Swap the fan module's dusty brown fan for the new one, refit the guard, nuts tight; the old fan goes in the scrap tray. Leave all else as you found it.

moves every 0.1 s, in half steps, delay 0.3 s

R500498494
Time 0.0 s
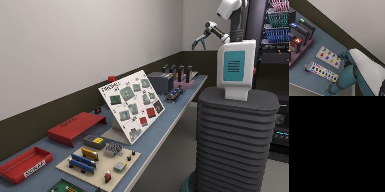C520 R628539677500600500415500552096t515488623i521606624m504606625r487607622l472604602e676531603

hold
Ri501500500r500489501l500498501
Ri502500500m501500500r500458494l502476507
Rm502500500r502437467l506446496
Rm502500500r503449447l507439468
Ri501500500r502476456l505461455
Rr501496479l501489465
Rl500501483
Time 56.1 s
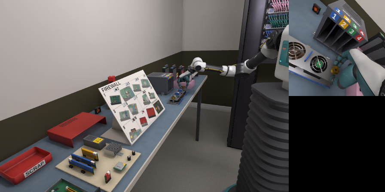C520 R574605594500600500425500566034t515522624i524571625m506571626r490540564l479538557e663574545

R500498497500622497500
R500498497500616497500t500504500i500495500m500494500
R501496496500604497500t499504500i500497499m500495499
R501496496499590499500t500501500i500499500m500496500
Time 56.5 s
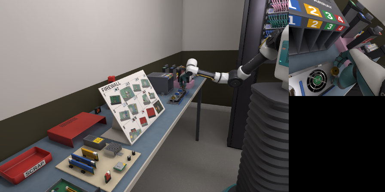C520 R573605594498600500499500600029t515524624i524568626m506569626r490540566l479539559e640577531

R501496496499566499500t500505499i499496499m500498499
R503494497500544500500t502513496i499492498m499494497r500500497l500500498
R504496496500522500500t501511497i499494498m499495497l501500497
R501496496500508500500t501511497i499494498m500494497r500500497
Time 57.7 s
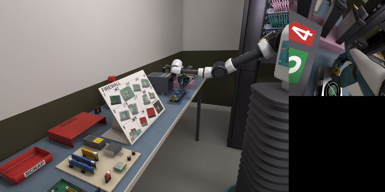C520 R573605594500600500571500570018t515530624i524561625m507564625r491540559l479540554e621563527

R504496498500392500500t500516495i498490497m500491497r499501499l500501499
R504496498501384501500t500518494
R505496497501380501500r500501499l500501499
R506496500500382500500t499517495m500493497r500501499
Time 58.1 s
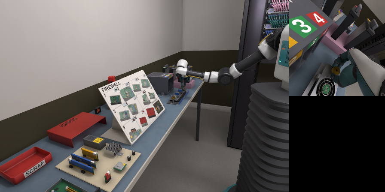C520 R573605594500600500526500597018t516530624i524561625m506563625r490541557l479541552e638576530

R506496500500380500500t499515495i499491497
R504496501500384500500t498514495i499492497m500494497r500501499
R504496501500392500500t498513496i499493497
R504494501499404501500t499512496
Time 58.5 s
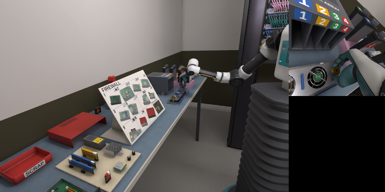C520 R573605594500600500446500584017t516530624i524561625m506563625r490542556l478542551e661576543

R503494503499410501500t500515495i498492497m499492497
R503494503499414501500t501517494i498491497m499491496
R502494504500428500500
R502494504501444501500t501519494i498489497m499489496
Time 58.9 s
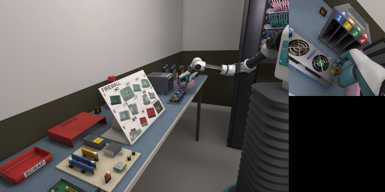C520 R573605593501600500403501525018t515530623i524561625m507564625r490543556l478542551e668565554

R502490504500464503500
R503482503499484501500
R502480504
R501484501t499516495i498490497m500491497
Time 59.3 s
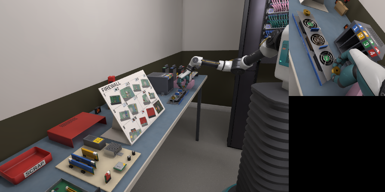C520 R573605593500600501402500479017t516530623i524561625m506563625r490543556l478542551e662561556

Rt500512497i499493498m500493498
Rt500508498i499495498m500495498
Rt501507499i499496499m500495498
R501496499t501506499i499497499m500496499
